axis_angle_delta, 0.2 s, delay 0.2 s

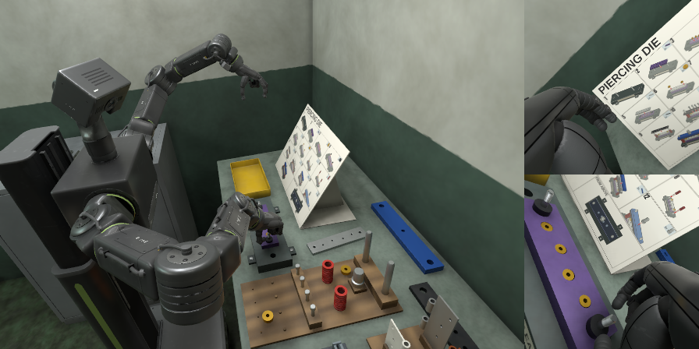R 444 -112 51, 4 0 -100, 86 51 4, 18, tips 14 18 91, 14 60 92, 5 37 54, -8 35 49, -18 35 44. L 500 328 334, 0 0 -100, -100 0 0, 65, tips 13 0 104, 20 -78 105, 5 -78 105, -8 -34 56, -18 -33 50. Base. Camera 357 -743 680, 11 83 -54, 98 -19 -9

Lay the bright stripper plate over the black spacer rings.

right position: 0.0 0.0 1.2; rotation: -0.39 0.92 0.01 0.1; gripper: 2.0; thumb: 0.0 -0.1 -0.1; index: 0.0 0.2 0.0; middle: 0.0 -0.1 0.8; ring: 0.0 -0.1 0.6; little: 0.1 -0.1 0.5
left position: 0.0 0.0 0.0; rotation: -0.47 0.88 0.05 0.1; gripper: 6.5; thumb: 0.0 0.1 0.0; index: 0.0 -0.1 0.0; middle: 0.0 0.0 0.0; ring: 0.0 0.0 -0.1; little: 0.0 0.0 -0.1
base: 0.0 0.0 0.0
